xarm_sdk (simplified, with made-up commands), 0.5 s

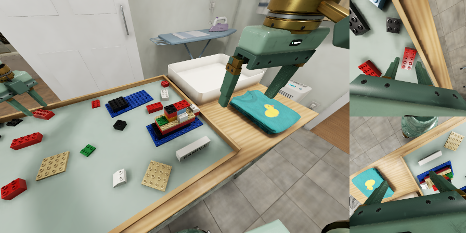R 381 -227 200, 0 0 -100, 0 100 0, 110. L 666 408 57, 0 0 -100, 89 -45 0, 43. Base. Head -14 46. Camera 219 -20 352, 67 -17 -72, -25 -97 0
right.set_servo_cartesian([380.7, -227.3, 200.2, -179.9, -0.1, -180.0])
right.set_gripper_position(850)
left.set_servo_cartesian([666.3, 408.1, 57.3, 179.9, 0.2, 63.0])
left.set_gripper_position(334)
base.move(0.0, 0.0, 0.0)
head.move(-14.3, 46.1)

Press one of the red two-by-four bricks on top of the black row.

right.set_servo_cartesian([380.9, -227.4, 199.9, -179.9, -0.1, -180.0])
left.set_servo_cartesian([666.7, 406.9, 32.8, 179.9, 0.1, 63.0])
left.set_gripper_position(336)
